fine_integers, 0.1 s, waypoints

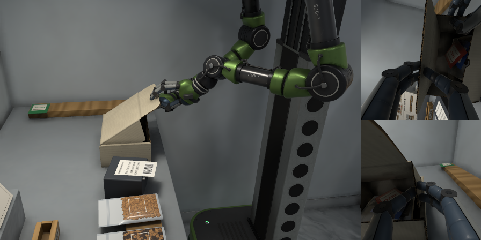R 473 -108 915, 99 1 -13, 0 -100 -1, 0, tips 0 -14 145, 12 0 145, -12 2 140. L 423 28 1005, 96 -22 -20, -20 0 -98, 0, tips 0 12 143, 12 -4 145, -12 -2 146. Base. Camera 536 1115 1463, -17 -88 -45, -98 17 3
47329,-10787,91460,-23506,30,-20706,0,0,-1402,14484,1151,-46,14479,-1152,205,13992,42276,2765,100467,-12620,15128,-12838,0,0,1162,14336,1152,-360,14525,-1151,-178,14566,0,0,0

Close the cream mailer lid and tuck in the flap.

47371,-10793,91356,-23574,-38,-20664,0,0,88,13824,1152,-2512,12836,-1151,-45,13851,41914,3039,98899,-11472,14136,-13428,0,0,-833,13332,1152,1337,13636,-1152,1626,13570,-16,8,-1
